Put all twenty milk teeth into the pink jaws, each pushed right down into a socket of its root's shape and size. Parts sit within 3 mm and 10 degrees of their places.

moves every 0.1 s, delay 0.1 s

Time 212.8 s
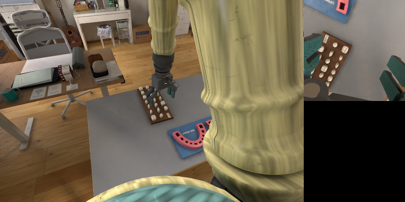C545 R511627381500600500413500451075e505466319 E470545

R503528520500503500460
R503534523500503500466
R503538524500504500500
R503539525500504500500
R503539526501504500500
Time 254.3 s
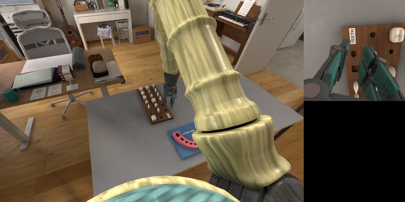C545 R524671418500600499400500495027e506508366 E470545

R469511513501482500500e489513504
R472516512501483500500e492516506
R479517509501487500500
R489516505500492500500
R496510501500495501500
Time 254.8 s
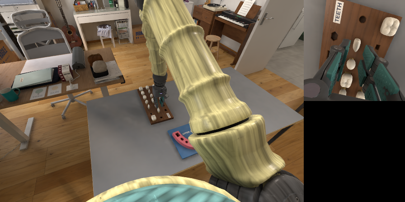C545 R511679423500600500405500469027e500516368 E470545

R500504500
hold
hold
hold
hold
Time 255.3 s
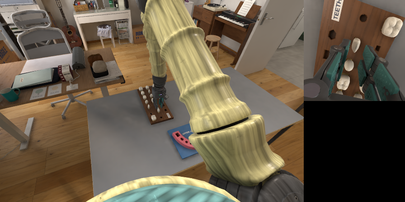C545 R511680424499600500406499467027e502516370 E470545

R500512500
R499523500
R499524499
R499516500
R500507499
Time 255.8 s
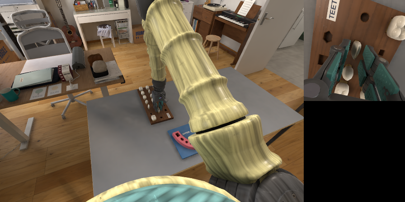C545 R511689423499600499406499467027e503523373 E470545

hold
hold
R500500500501500499473
R500500500
R500499499500500500500
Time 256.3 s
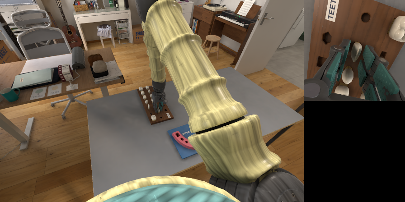C545 R511689424500600501406500467014e502524373 E470545

hold
hold
hold
R499493500
R499484500
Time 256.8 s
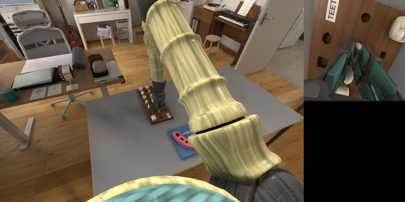C545 R511688423500600500406500467013e503523373 E470545

R500474500
R502467499500502500500
R508462496500508500500
R518464492499514500500e499472483
R529472487500517500500
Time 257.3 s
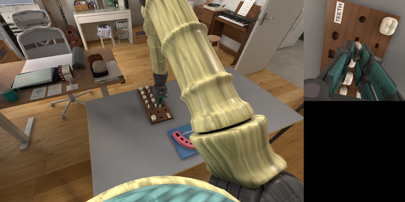C545 R516670421499600501402499481013e503509366 E470545

R537482484500518500500
R542490483499518500500
R543495483499518500500
R542498482500518499500
R543498482500519499500
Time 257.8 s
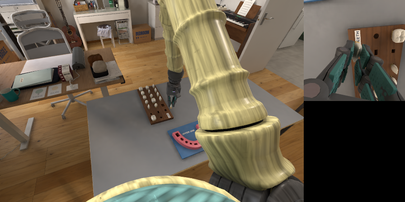C545 R538666412499600501401499515013e515501364 E470545

R543498482500518499500
R543499482500518500500e525496503
R543500482500518500500e526496502
R542500482500518500500
R542499482500518499500
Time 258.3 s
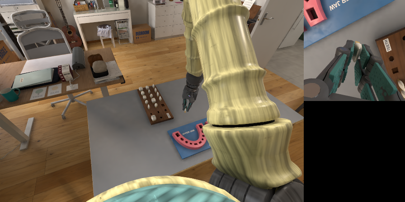C545 R562666402499600501412499547013e531498365 E470545

R543498481500518499500
R543499481500518500500
R543500481499518500500
R543499482500518500500
R542499483500518499500
